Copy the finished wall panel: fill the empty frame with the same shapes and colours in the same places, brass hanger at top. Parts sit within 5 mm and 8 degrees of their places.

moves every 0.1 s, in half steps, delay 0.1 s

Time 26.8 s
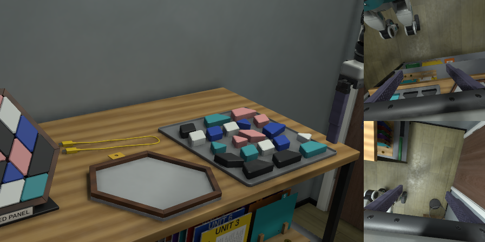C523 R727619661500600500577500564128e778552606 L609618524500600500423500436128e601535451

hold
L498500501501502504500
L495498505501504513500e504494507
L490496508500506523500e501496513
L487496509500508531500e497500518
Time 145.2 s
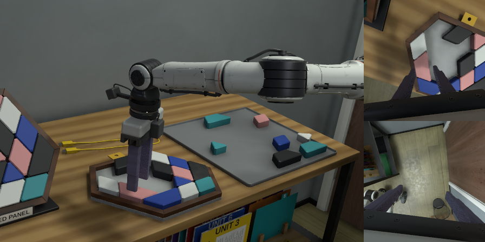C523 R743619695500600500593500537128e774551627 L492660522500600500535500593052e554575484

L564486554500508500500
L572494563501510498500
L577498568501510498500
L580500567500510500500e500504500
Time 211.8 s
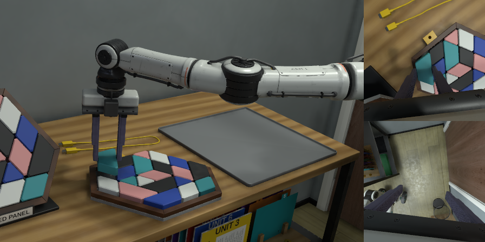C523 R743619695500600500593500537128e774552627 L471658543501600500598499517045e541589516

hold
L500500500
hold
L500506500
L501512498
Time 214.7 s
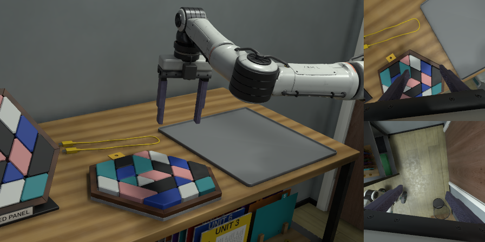C523 R743619695500600500593500537128e774552627 L516639571499600500596501528089e544582502

L578500548501494498500
L578500548501496498500
L578500550501496498500e487514542
L576500549501496498500e487510548
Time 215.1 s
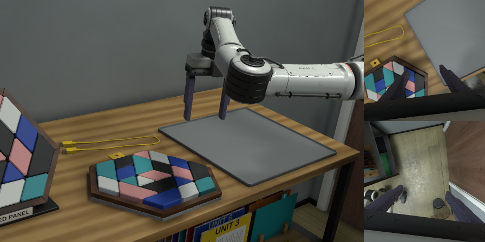C523 R743619695500600500593500537128e774552627 L533639581499600500595500531089e542585508

L573500546500494500500e489512551
L568500541500494500500e491510549
L553500533
L536500522501498498500
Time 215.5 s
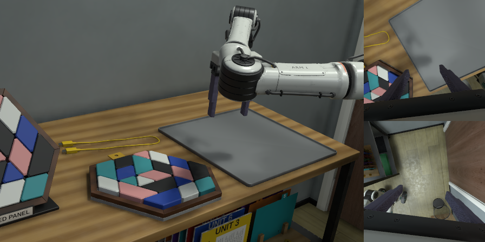C523 R743619695500600500593500537128e774552627 L549639591499600500594501535089e540588519

L518500511
hold
hold
L500500500
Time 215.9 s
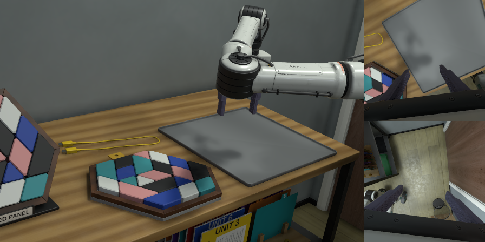C523 R743619695500600500593500537128e774552627 L554639594500600500593500536089e540589523

hold
hold
hold
hold
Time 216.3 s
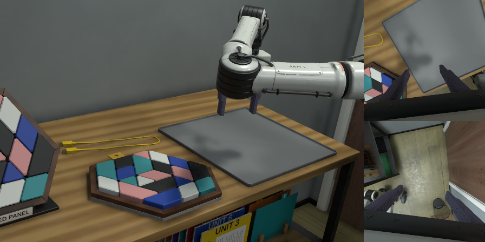C523 R743619695500600500593500537128e774552627 L554639595500600500593500536089e540589523

hold
hold
hold
hold
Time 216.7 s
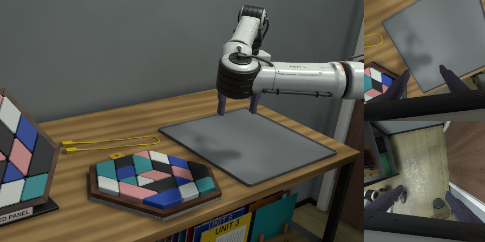C523 R743619695500600500593500537128e774552627 L554639595500600500593500536089e540589523

done
